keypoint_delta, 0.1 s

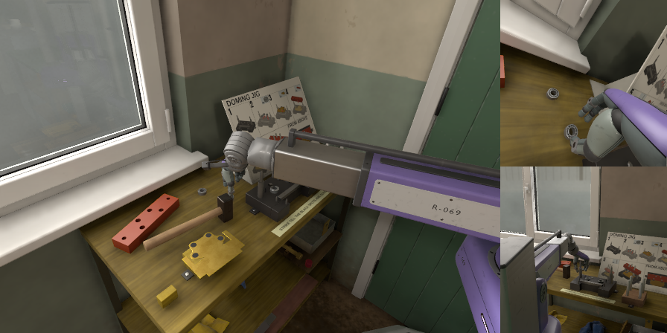R -50 561 737, 1 100 -1, -20 2 98, 36, tips 15 22 122, 24 74 122, 6 73 123, -8 31 78, -18 32 70. Base. Camera 1367, 1 55 84, 100 -3 0

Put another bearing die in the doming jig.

R501506500t500500500i500500500r500500499l500500501
